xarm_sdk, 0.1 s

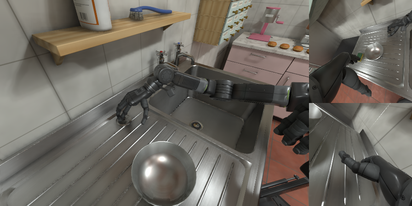R 735 -354 908, 23 8 -97, 91 33 24, 43, tips 103 49 75, 21 106 124, 4 106 125, -13 107 122, -29 103 103. L 437 -22 1184, 0 0 -100, -100 0 0, 96, tips 15 12 123, 21 -106 124, 4 -106 125, -13 -107 122, -28 -104 102. Camera 709 82 1347, -11 -76 -65, -99 13 2
right.set_servo_cartesian([735.3, -354.0, 908.1, 166.0, 0.0, 109.6])
right.set_gripper_position(377)
right.move_thumb(103.3, 48.7, 75.3)
right.move_index(21.2, 106.2, 124.0)
right.move_middle(4.0, 106.3, 125.3)
right.move_ring(-12.5, 106.7, 121.6)
right.move_little(-29.0, 103.0, 102.8)
left.set_servo_cartesian([436.7, -22.0, 1184.4, -180.0, 0.1, -89.9])
left.set_gripper_position(850)
left.move_thumb(15.0, 12.0, 123.1)
left.move_index(21.1, -105.6, 124.2)
left.move_middle(4.0, -106.2, 125.3)
left.move_ring(-12.6, -106.9, 121.5)
left.move_little(-28.1, -104.4, 102.2)

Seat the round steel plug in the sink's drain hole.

right.set_servo_cartesian([716.9, -372.8, 909.3, 167.8, 0.0, 110.6])
right.set_gripper_position(375)
right.move_thumb(103.3, 48.8, 75.9)
right.move_index(21.1, 105.6, 124.3)
right.move_ring(-12.6, 106.7, 121.6)
right.move_little(-28.1, 104.3, 102.2)
left.set_servo_cartesian([436.8, -22.0, 1184.3, -180.0, 0.1, -89.9])
